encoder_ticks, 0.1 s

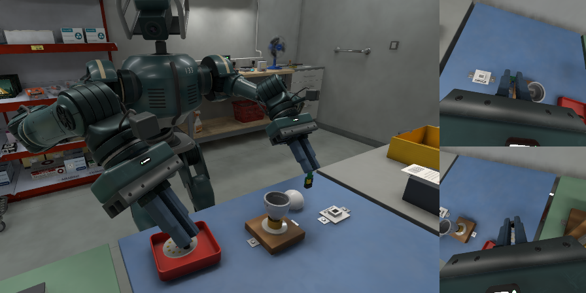R joints 82 34 -59 60 -102 67 -11, 708 -223 190, 57 36 -74, 53 -85 0, 9. L joints 72 26 -60 94 -143 86 53, 629 116 164, 71 -1 -70, -1 -100 1, 13. Torso joints 361. Base. Camera 964 -322 431, -79 47 -39, 52 86 0
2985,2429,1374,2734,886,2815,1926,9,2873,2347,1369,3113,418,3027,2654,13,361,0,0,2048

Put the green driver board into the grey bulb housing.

2985,2429,1374,2735,886,2815,1926,6,2898,2265,1349,3092,397,3071,2697,8,361,0,0,2048
